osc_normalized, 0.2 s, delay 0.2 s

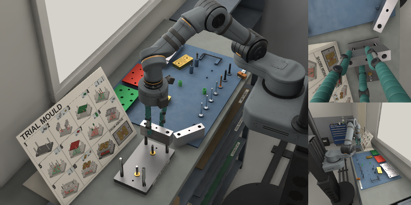R 427 331 120, 1 0 -100, -88 -47 -1, 41. Base. Camera -127 1411 1331, 34 -66 -67, -89 -45 -1

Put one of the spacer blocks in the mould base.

[0.000, 0.000, -0.120, 0.000, 0.000, 0.000, 0.56, 0.000, 0.000, 0.000]
